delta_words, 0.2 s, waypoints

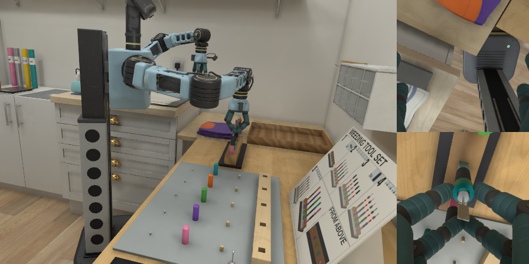R 178 322 1113, 0 100 0, 100 0 2, 14, tips 19 -14 130, 19 15 131, -19 7 128, -19 -6 128. L 15 167 1510, 0 100 0, 21 0 -98, 112, tips 19 66 131, 19 -66 131, -19 -66 131, -19 66 131. Base. Camera 466, 2 29 96, 100 -6 0

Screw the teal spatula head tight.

R left 11 down 1 away 4 cw 39 close 14t500507498i500488495m500498499r500502499 L right 0 tipaway 0 B500500500
